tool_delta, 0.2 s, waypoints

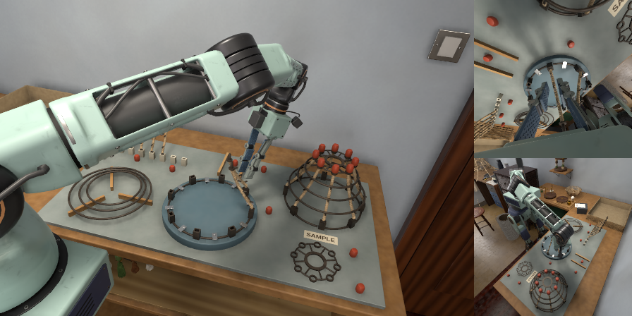R 71 551 740, -30 94 -18, 51 0 -86, 23. Base. Camera 686, 5 57 82, 100 -8 0

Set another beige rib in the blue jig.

R494490452503500509500 B500500500
